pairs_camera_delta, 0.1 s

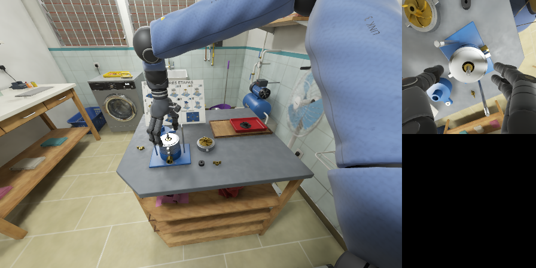R -158 0 623, 0 81 58, -44 52 -73, 109, tips 0 -68 176, 15 63 178, -15 64 178. Base. Head -12 36. Camera 507, 0 -81 -59

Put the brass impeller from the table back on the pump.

position x=+1 y=-40 z=-27 rotation rx=-0.1 ry=+0.1 rz=+0.0 grip=+1 thumb thumb_x=+0 thumb_y=+1 thumb_z=+1 index index_x=+0 index_y=+1 index_z=+0 middle middle_x=+0 middle_y=+1 middle_z=+0 | base forward=+0 left=+0 turn_left=+0.0 | head pan=+0.1 tilt=+0.0
